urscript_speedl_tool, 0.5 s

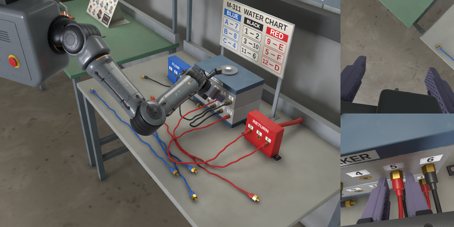R 211 846 1266, 59 71 38, 54 1 -84, 26. L -654 456 1771, 0 100 0, 90 0 -44, 94. Base. Camera 1771, -1 59 80, 100 1 0

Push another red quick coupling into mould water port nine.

speedl(in_tool([-0.001, -0.018, -0.067, 0.05, 0.00, -0.05]), a=5) # right
rq_move(176) # right
speedl(in_tool([0.000, 0.000, 0.000, 0.00, 0.00, 0.00]), a=5) # left
rq_move(0) # left
set_base([0.000, 0.000, -0.001])
